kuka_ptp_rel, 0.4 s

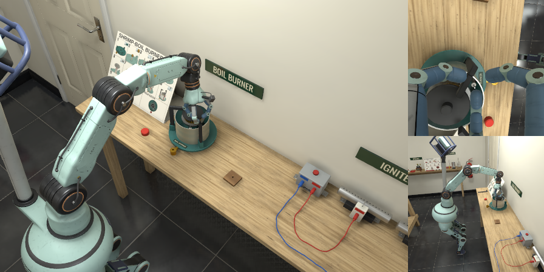R joints 5 32 66 -18 81 -153, 548 -121 193, -14 -30 -94, -89 46 -1, 30, tips 0 -23 133, 20 11 132, -20 12 132. Torso joints 254. Base. Camera -253 -797 1330, 50 40 -76, 63 -78 0

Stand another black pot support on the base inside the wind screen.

PTP_REL {A1 -0.21, A2 0.89, A3 1.78, A4 -0.15, A5 -2.49, A6 1.02}
GRIP(30.5)
